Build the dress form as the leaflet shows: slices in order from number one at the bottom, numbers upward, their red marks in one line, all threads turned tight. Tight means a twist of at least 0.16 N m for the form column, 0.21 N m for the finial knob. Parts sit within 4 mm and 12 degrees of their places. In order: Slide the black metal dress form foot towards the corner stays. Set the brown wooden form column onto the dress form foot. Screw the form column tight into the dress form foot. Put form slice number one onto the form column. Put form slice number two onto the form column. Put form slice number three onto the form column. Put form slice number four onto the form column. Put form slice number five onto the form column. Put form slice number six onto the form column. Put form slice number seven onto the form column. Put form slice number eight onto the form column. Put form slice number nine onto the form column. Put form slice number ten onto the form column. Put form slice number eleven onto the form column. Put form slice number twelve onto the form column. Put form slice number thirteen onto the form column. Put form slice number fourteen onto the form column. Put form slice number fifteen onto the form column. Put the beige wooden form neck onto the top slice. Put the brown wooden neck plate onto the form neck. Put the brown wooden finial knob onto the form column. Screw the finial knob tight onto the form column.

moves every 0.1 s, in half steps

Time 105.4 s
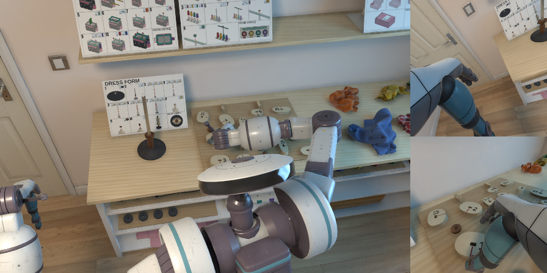C547 R520822551463583542574499568063t521502653i522614655m509556585e629751498 L355763409500600500538500407119t522514652i530370654m506370654e384791310

Rm500499506
Rm500499505
hold
R499502504t501501500
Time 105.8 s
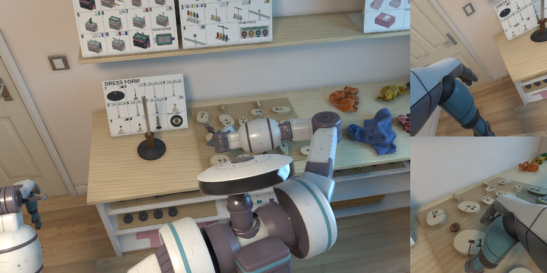C547 R520822550462582543574499567065t521500653i522615655m509555592e629752498 L355763409500600500538500407119t522514652i530370654m506370654e384791310

R495516515500498500500t501505500i500496500m500500501
R491532527500496500500t500505500
R490540528500494500500t500505500
R492536523t500504500i500496500e489510502
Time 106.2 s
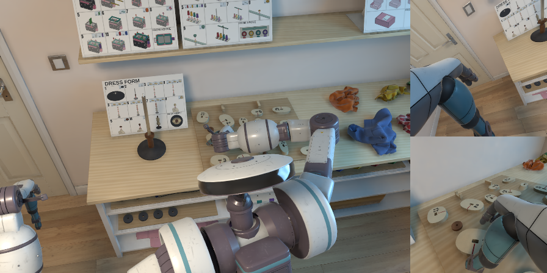C547 R518828554462582542573499569058t522505653i522612655m509555593e627754498 L355763409500600500538500407119t522514652i530370654m506370654e384791310

R496524513t500504500
R499514504t500504500i500496500
Rt500504500i500496500
Rt500504500i500496500
